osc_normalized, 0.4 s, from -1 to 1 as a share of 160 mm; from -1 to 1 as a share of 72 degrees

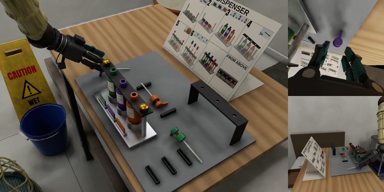R 673 124 83, 76 5 -65, -8 100 -1, 48. Camera 592 -685 653, 22 69 -69, 95 -30 0

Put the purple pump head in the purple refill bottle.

[0.064, 0.000, -0.047, 0.004, -0.001, 0.003, 0.15]
